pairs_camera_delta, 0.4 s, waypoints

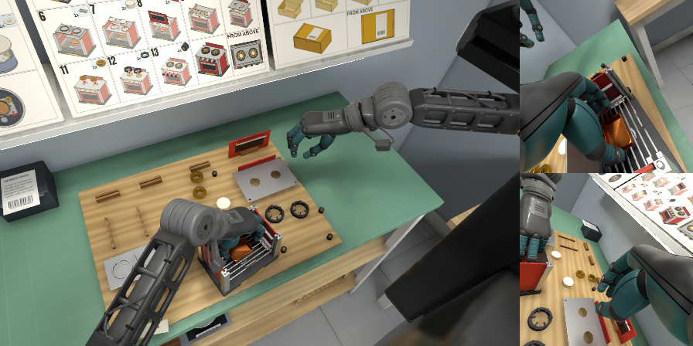R 98 -50 794, -35 54 76, -93 -30 -21, 15, tips 15 32 125, 24 62 125, 7 62 125, -10 40 66. L -42 163 771, -6 61 79, -78 47 -41, 68, tips 15 -5 124, 24 -87 125, 6 -89 125, -10 -40 66. Base. Camera 798, 9 -61 -79

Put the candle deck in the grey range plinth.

R: position x=+0 y=+0 z=+0 grip=+1 thumb thumb_x=+0 thumb_y=+0 thumb_z=+0 index index_x=+0 index_y=+0 index_z=+0 middle middle_x=+0 middle_y=+0 middle_z=+0 ring ring_x=+0 ring_y=+0 ring_z=+0 | L: position x=-39 y=-40 z=-58 rotation rx=-0.4 ry=+1.3 rz=+1.2 grip=-29 thumb thumb_x=+0 thumb_y=-16 thumb_z=+0 index index_x=+0 index_y=+15 index_z=+0 middle middle_x=+1 middle_y=+15 middle_z=+0 ring ring_x=+0 ring_y=+0 ring_z=+0 | base forward=+0 left=+0 turn_left=+0.0
